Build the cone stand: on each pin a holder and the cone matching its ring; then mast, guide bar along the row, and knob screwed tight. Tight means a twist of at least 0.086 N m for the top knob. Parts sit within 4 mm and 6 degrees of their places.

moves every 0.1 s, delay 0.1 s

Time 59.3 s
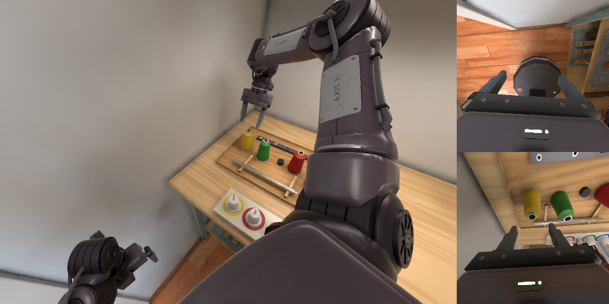C545 R523601394479593470582500442066e551512336 L432651273500600500573500568110e467624196 E457545

R500531499
R500532499
R500527498
R500519498
R500510498
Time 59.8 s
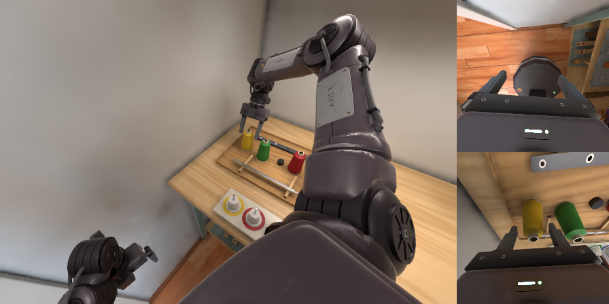C545 R523617394479593469582500443066e553520339 L432651273500600499573500568110e467624196 E457545

hold
hold
R500498498500500500471
hold
R500499499
hold
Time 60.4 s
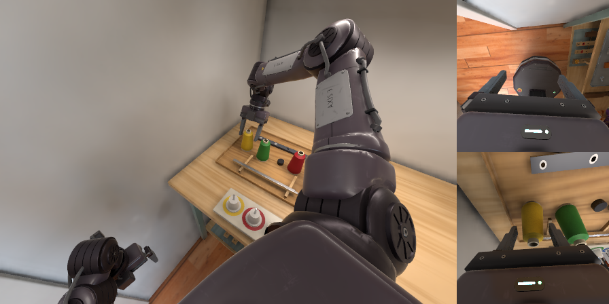C545 R523618394478593469582500443062e553521339 L432651273500600500573500568110e467624196 E457545

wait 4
R500499498500500500490
hold
R500499497
hold
hold
hold
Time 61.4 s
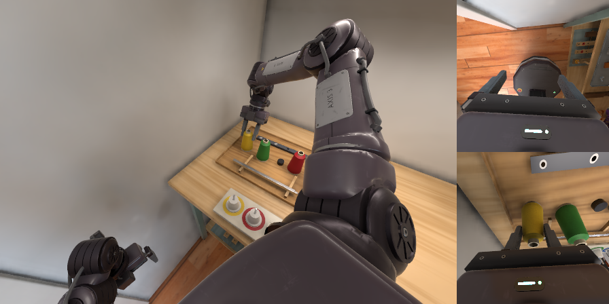C545 R523618394478593469582500443045e553521339 L432651273500600499573500568110e467624196 E457545

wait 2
R500488497
R499476494
R496467483
R494466470
R491473459
